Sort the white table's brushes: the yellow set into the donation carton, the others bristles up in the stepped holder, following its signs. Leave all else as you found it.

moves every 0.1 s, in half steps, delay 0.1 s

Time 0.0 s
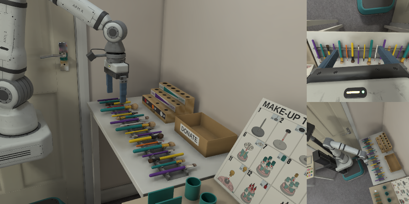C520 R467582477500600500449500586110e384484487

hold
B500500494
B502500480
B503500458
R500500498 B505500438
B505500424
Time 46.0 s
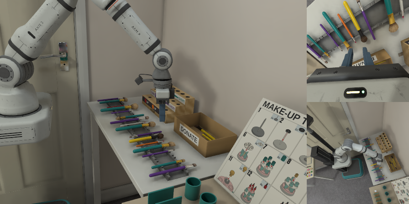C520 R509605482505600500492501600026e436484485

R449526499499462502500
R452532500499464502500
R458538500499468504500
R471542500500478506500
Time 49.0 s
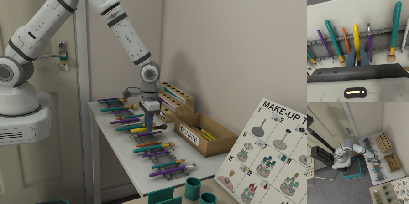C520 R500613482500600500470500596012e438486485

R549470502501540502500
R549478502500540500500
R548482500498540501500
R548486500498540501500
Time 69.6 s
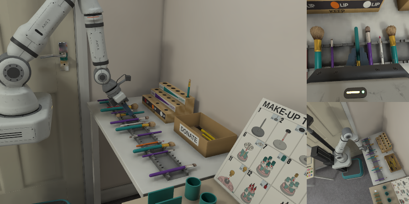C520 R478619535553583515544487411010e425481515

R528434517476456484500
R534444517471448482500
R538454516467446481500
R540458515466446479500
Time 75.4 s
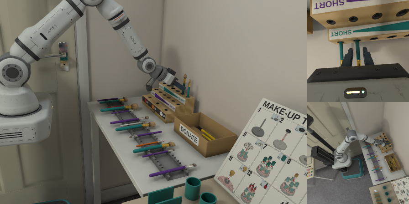C520 R537594557576556532461500592027e435489515

R407508511491498534500
R405510518491498538500
R409514523491498540500
R410516527489498541500
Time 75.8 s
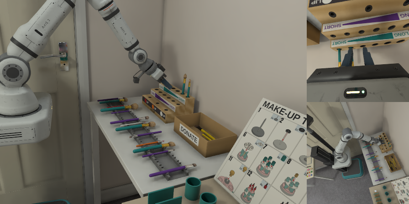C520 R518595560561574530461495592027e426482515

R412518527489498541500
R414518526487498541500
R416518527487498540500
R418518527487498540500
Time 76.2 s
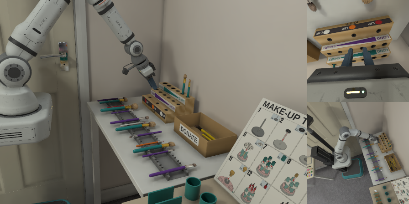C520 R500599565537590524462491592027e422480518

R418520527486498538500
R422520526484498538500
R425520527484496538500
R427522526484496538500
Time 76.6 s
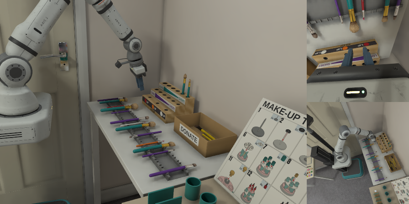C520 R484602571512598515463491592027e422482524

R428522524482496537500
R428520524482496537500
R430522525481496535500
R432522525481496535500
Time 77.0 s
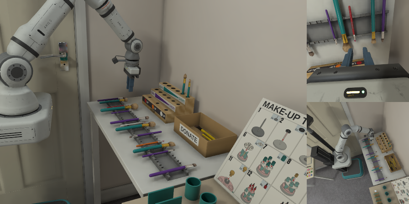C520 R469607576485599502462492592027e424488532

R432524523479494536500
R436524522479494534500
R441526520478494530500
R449526519481496527500
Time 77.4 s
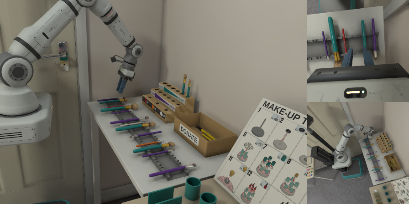C520 R455612581463592487460497592027e427498542

R462528514486496521500
R475526508490498516500
R487516504494498508500
hold
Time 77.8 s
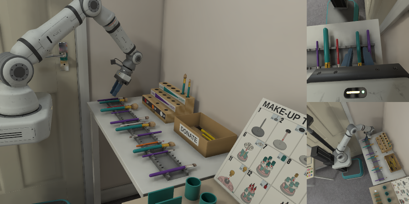C520 R448617583451584477458500591027e429506548

hold
hold
hold
hold
R502520499
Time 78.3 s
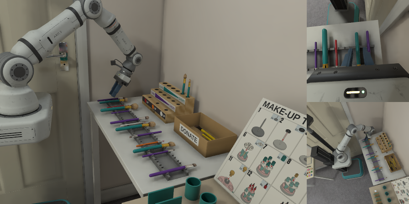C520 R448617584451584477458500591027e429506548

R504540501
R504550501
R502544501
R499526498
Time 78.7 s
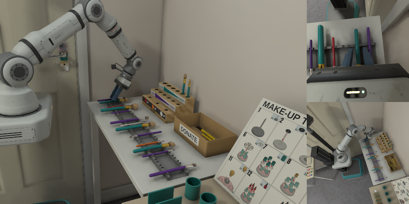C520 R449625584450584477458500591027e432511550

R500510500
hold
R500500500500500500473
hold
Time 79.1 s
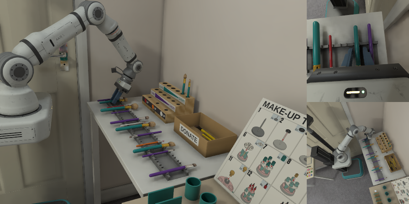C520 R449627584451584477458500591027e432512551

hold
hold
hold
hold
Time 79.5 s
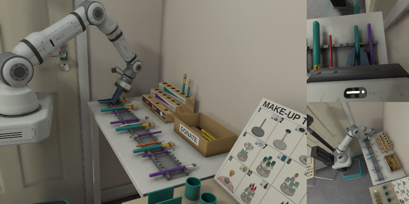C520 R449627584450584477458500591011e432512551

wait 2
R500480500
R502458499502502499500
R511438497506502492500
R527430492510502486500
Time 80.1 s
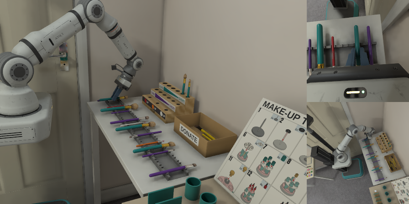C520 R450620583452585479459499591011e430507548

R543432489516504478500
R552442486521504473500
R556450485522504468500
R556456485519504467500
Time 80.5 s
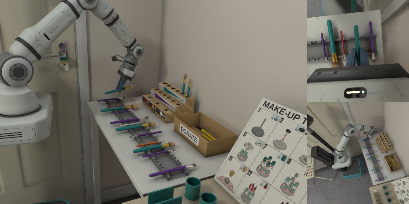C520 R460608581468594492460494592011e426493537

R558462484519504467500
R560464486519502467500
R562466485519502467500
R564468485519502467500
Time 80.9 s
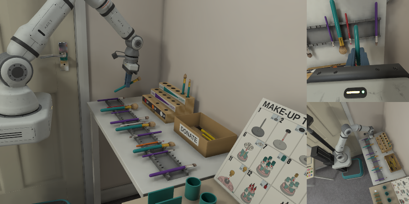C520 R472600578491599506461491592011e421484528

R564470485519502465500
R564470485517502466500
R566470484517500466500
R569470485516500464500
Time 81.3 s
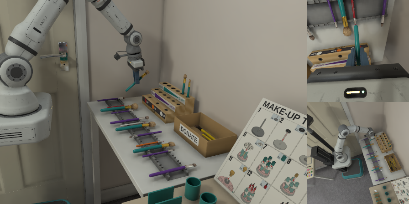C520 R485594574515597518459489591011e418479521

R571472485514502464500
R571472487514502464500
R573474486514500464500
R577476485512500463500
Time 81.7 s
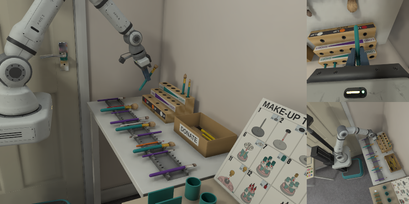C520 R500589571539588528457490590011e418478517

R578476487512500463500
R581478490512500463500
R584478489512500463500
R587480490510500464500
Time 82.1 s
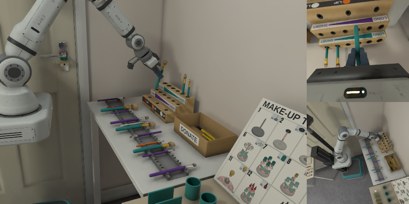C520 R517584569560573534455495589011e422479516

R586484495509500466500
R580490501508502470500
R565496507506502477500
R547500509504500486500
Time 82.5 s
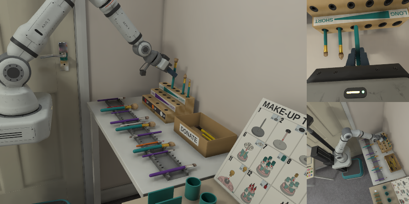C520 R533582569573557537455500590011e430485517

R525500507
R509500502501500498500
hold
hold
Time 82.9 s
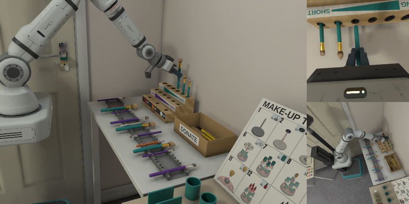C520 R536582570575554537455500589011e432487518

R500508500
R499516498
R499522498
R499524498
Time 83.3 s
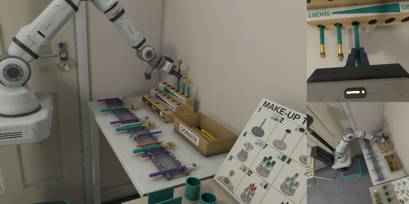C520 R536585570575555537455500589011e433488518

R500530500
R500536500
R500540500
R500536500
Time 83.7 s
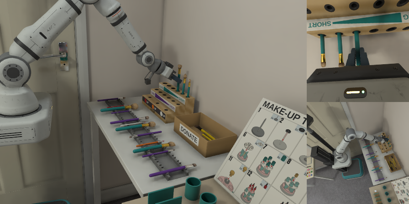C520 R537592570575555537455500589011e436492520

R500522500
R500508500
hold
hold
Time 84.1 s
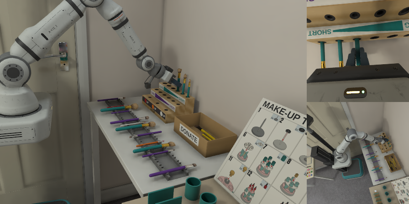C520 R537595570575554537455500589011e438493521

R500500500500500500515
hold
hold
hold
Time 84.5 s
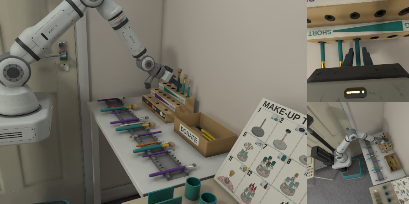C520 R537595570575554537455500589026e438493521

hold
hold
R483488491
R466480477499500502500
R456482451491500511500
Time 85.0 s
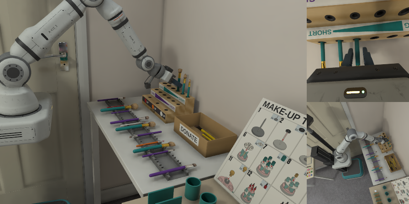C520 R535594569575555537455500589026e435490519

R455496428483502520500
R459506412477502526500
R462512403473502529500
R467514399474502531500
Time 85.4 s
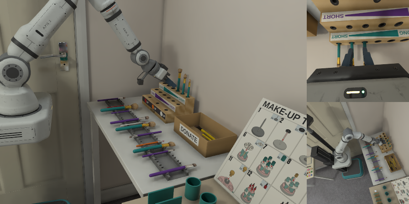C520 R525593554566569529456505590026e429483511

R472518400474502533500
R474518401474502533500
R476518399475502535500
R478518400475504535500
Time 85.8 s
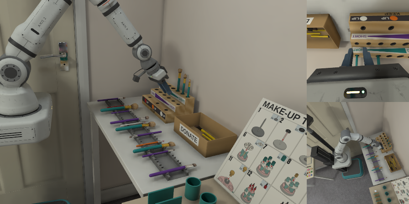C520 R519597533549586515455511589026e428480505

R477518403477504534500
R477520404478504536500
R480520406479502536500
R481520410479504536500
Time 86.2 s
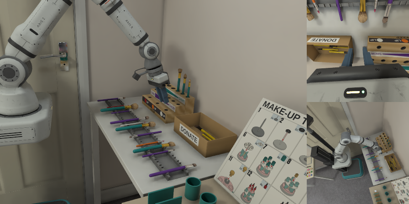C520 R514600514526597500454513588026e432482499

R479522410480504537500
R479522410482504539500
R482522412484504538500
R482522413486506538500
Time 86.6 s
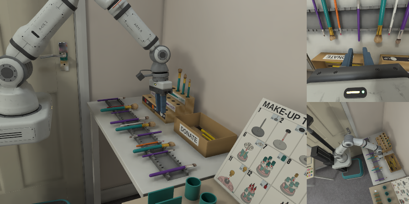C520 R510605495500599487453511587026e440488494

R483524415486506538500
R483526415486508538500
R481526418489508539500
R483526424490508536500
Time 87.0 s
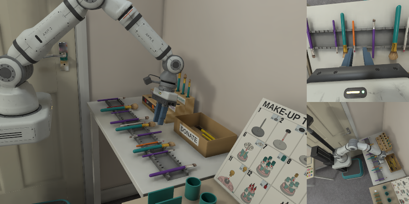C520 R506610478473594479454506589026e451499488

R486528433493506531500
R489528451495504525500
R492526467497504518500
R495516483
